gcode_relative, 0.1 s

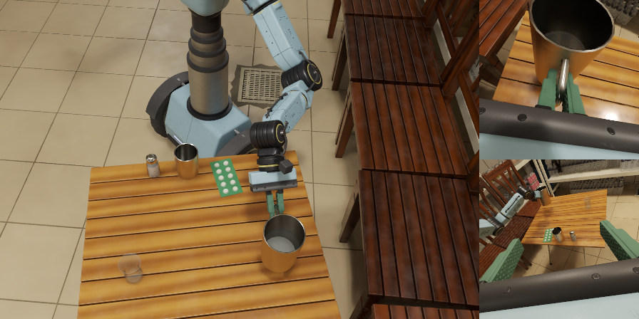R 397 -63 1092, 18 93 -32, 97 -22 -10, 110. L 371 756 776, 38 64 -67, 85 -52 -1, 10. Camera 841 1124 1734, -42 -46 -78, -76 65 2

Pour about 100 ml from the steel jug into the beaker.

T1 G91 G1 X-0.1 Y0.8 Z10.2
T2 G91 G1 X0.1 Y0.0 Z9.2 A0.0 B0.0 C0.0 S0.0
